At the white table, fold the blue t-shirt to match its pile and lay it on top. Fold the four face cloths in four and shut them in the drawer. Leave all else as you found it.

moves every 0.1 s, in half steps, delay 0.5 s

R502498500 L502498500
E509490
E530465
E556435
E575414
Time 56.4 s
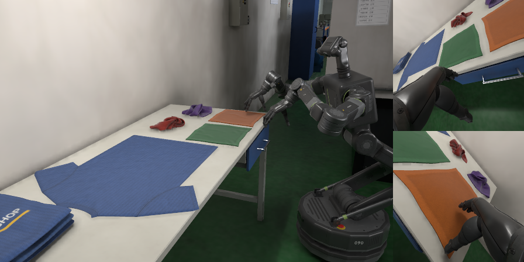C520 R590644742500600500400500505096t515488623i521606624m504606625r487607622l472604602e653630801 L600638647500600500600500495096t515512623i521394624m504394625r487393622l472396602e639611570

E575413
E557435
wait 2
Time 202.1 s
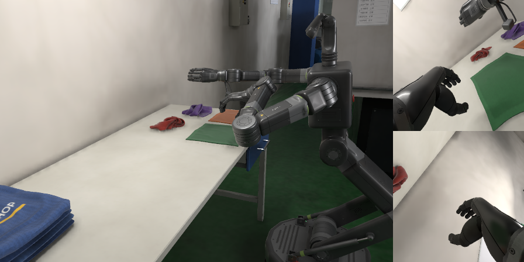C520 R496585699428517567431479431056t515511624i521583626m504583625r488583622l472584609e616589722 L538613619466593517583538459056t515489624i521418625m504417625r488417622l473415609e544605533

R545564506435540472500
R544554500444536473500
R540546495452532476500
R534536493462526480500
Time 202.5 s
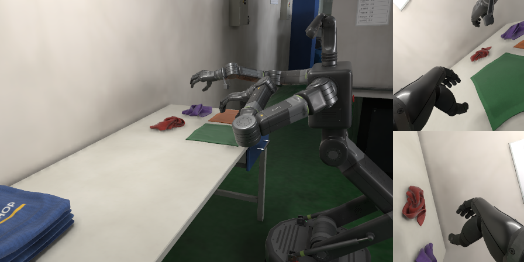C520 R503604707462579549408461492056t515511624i521583626m504583625r488583622l472584609e613593719 L538613619466593517583538459056t515489624i521418625m504417625r488417622l473415609e544605533

R530526493470520483500
R524516494478514486500
R515508495485510491500
R509502496
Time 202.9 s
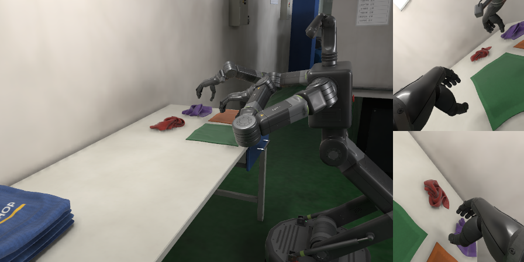C520 R512616707486597521405481526056t515511624i521583626m504583625r488583622l472584609e613596718 L538613619466593517583538459056t515489624i521418625m504417625r488417622l473415609e544605533

R505500498497502499500
R502498499
hold
hold
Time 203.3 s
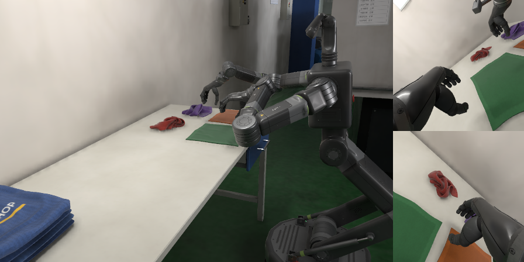C520 R518621705499600501409499541056t515511624i521583626m504583625r488583622l472584609e612598717 L538613619466593517583538459056t515489624i521418625m504417625r488417622l473415609e544605533

hold
R501498497t500502500i500498500m500498500r500498500l500498500 L484500509499500498500t500498500i500502500m500502500r500502500l500502500
R501500497t500508500i500493500m500492500r500492500l500492500 L464504518498498495500t500492500i500508500m500508500r500508500l500508500
R498506496t500512500i500489500m500488500r500488500l500488500 L440512532495498489500t500488500i500512500m500512500r500512500l500512500
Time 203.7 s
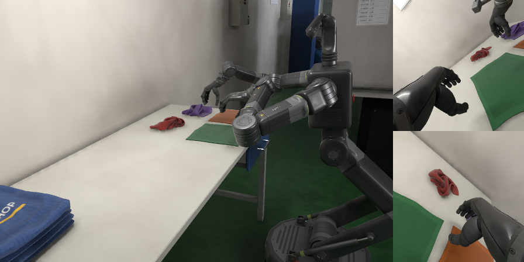C520 R518622704500600500409500542056t515511624i521583626m504583625r488583622l472584609e612598717 L538613619466593517583538459056t515489624i521418625m504417625r488417622l473415609e544605533

R497512493t500511500i500488500m500488500r500488500l500488500 L424518541494498487500t500489500i500512500m500512500r500512500l500512500
R496516491t500503500i500497500m500499500r500494500l500495500 L419524545493498485500t500497500i500502500m500501500r500506500l500505500
R496520491t501516496i500491498m500496499r500496500l501497500 L419530545493498485500t501484496i500508498m500504498r500504500l500503500e491496533
R494524492t500502500i500497500m500497500 L421536544493500485500t500498500i500502500m500503500
R492526493502500499500t500508498i500493498m500496499r500499500 L422540542494500487500i500501500m500501500
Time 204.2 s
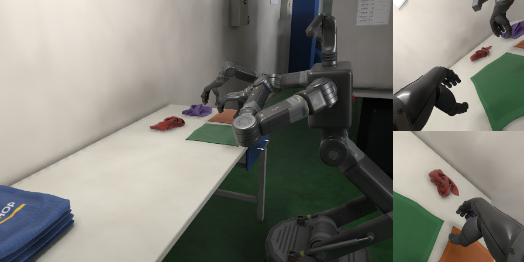C520 R518622704500600500409500542048t515516625i521578626m504578625r488578622l472579609e612599717 L533614622469594515584535459047t515484624i521423625m504422625r488422622l473421609e543605535

R492530493t502518494i500488497m500493498 L425544543493498485500t501489497i500507498m500504499
R491534491t500497501i500501500m500499500 L427548542493498485500t500501500i500500501m500501500
R490538492m500501501e496510491 L429552541493500485500t501491498i500504500m500503500
R490538492i500508502 L430556538493500485500t499508502i500496501m500499501
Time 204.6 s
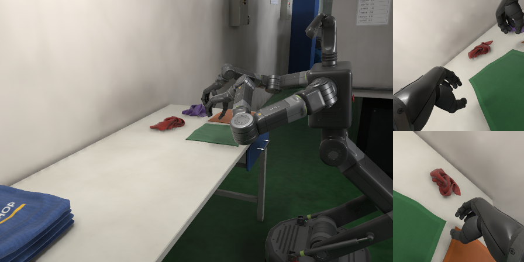C520 R517625703500600500409500542031t515525624i521570625m504572625r488569622l472571609e612600716 L518619630478597510588525459031t515475624i521430625m504429625r488431622l473429609e542605540

R488544492t499495501 L438562537494500487500
R487552491 L449566532495500489500
R491552495 L469560518497500493500
R497544497 L487548506
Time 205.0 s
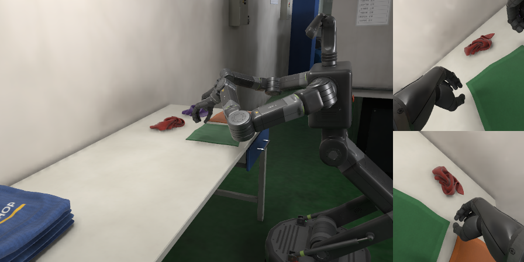C520 R515632701500600500409500542008t517539621i521559623m504564624r488568622l473570609e611603714 L503628638489599505590513459016t516466622i521437624m504433624r488432622l472430609e541605550

R502526499 L500528500
hold
hold
hold
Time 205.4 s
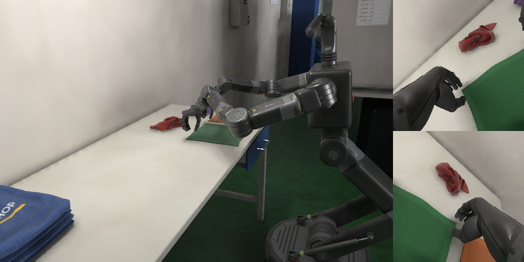C520 R512642700501600500409500542026t515527624i521567625m504567625r488568622l473570609e609606711 L490641645499600500591501458025t515473624i521433625m504433625r488432622l472430609e541606562

hold
hold
hold
R499496498
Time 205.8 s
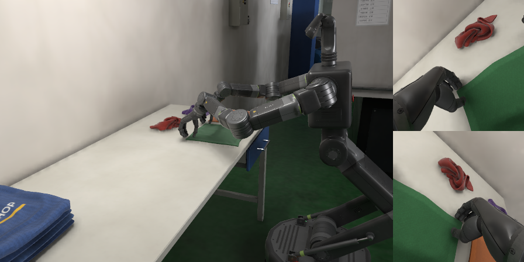C520 R511648699500600501409500542026t515527624i521567625m504567625r488568622l473570609e610609710 L488648646500600500591500458026t515474624i521433625m504432625r488432622l472430609e543608564

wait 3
R502502499 L500502500
R502512499498498501500 L499510503
R502516499 L499516503
R503512501 L498512501
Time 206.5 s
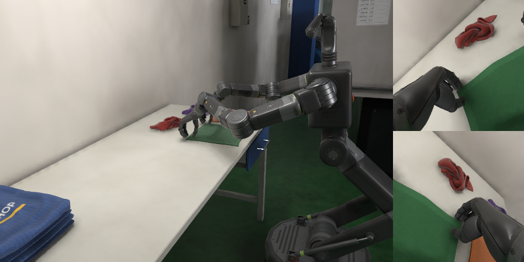C520 R511648699500600500409500542026t515527624i521567625m504567625r488568622l473570609e610609710 L488648646500600500591500458026t515474624i521433625m504432625r488432622l472430609e543608564

R502504499 L499506498
R502506499 L502504499
L502506499
hold
hold
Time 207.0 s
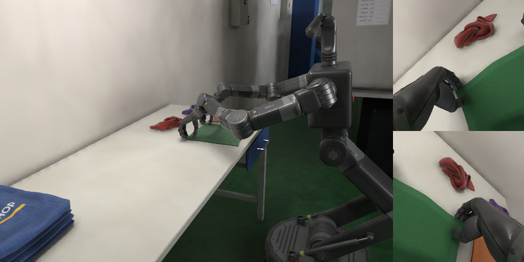C520 R511650699500600500409500541026t515527624i521567625m504567625r488568622l473570609e610610710 L488650647500600500591500458026t515474624i521433625m504432625r488432622l472430609e543609564

hold
Rm499501501
hold
Rt500499500 Lt500499501
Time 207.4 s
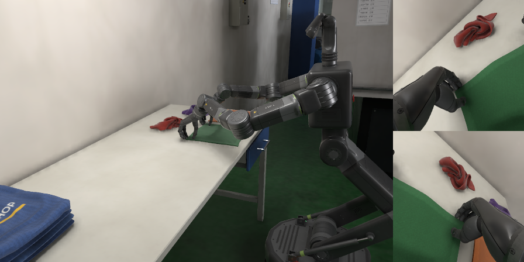C520 R511651699500600500409500541026t515527624i521567625m504567625r488568622l473570609e610610709 L487651647500600500591500458026t515474624i521433625m504432625r488432622l472430609e543609565

hold
Rm500502501
hold
Rt501500501
R504506498t500504500i500496500m500496500r500494500l500495500 L504506498t500493499i500504500m500504500r500505500l500505500
R505506498 L505504498
R510506498t500505500i500495500m500495500r500494500l500495500 L506504495m500505500r500505500l500505500
R510506498t501505500i500495500m500496500r500494500l500495500 L506504495t501495500i500504500m500505500r500505500l500505500
R510504498i500495500m500496500r500494500l500495500 L506504495m500505500r500505500l500505500
R509506496t500504500i500495500m500496500r500494500l500495500 L508504494t500496500i500504500m500505500r500505500l500505500
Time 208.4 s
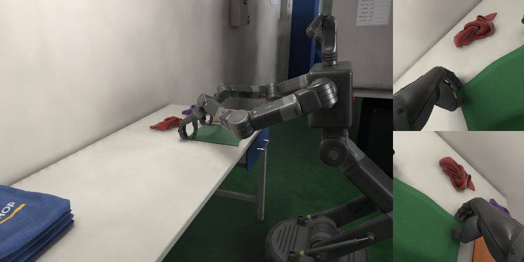C520 R511651699500600500409500541026t515526624i521567625m504567625r488568622l473570609e610610709 L487651647500600500591500458026t515474625i521433625m504432625r488432622l472430609e543609565

R509506496t500504500i500495500m500496501r500494500l500495500 L508506494t500496500i500504500m500505500r500505500l500505500
R510504498t500504500i500494500m500496501r500494500l500495500 L508506494t500496500i500504500m500505500r500505500l500505500
R512504497t501504500i500494500m500496501r500494500l500494500 L506504495t500497500i500504500m500505500r500505500l500506500
R510506498t500504500i500494500m500494500r500494499l500494500 L506504495t500497500i500504500m500505500r500505500l500506500
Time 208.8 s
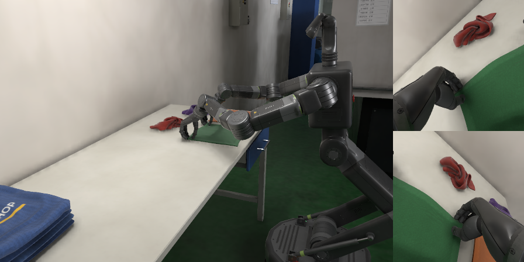C520 R512651699500600500409500541015t515531624i521561625m504561625r488560622l473563609e611610710 L488651647500600500591500458014t515467624i521438625m504439625r488439622l472437609e543610564

R509506496t500504500i500493499m500494499l500494500 L506506495t500496500i500505500m500506499r500505500l500506500
Rt500505500i500495499m500493499l500495500 Li500506500m500506499r500505500l501505500
R506506499t501509497i499492497m501496498r500499500 Lt500499500i500507499m500503499
Rt503525490i498483493m501492496 Lt501490497i499507498m500505498
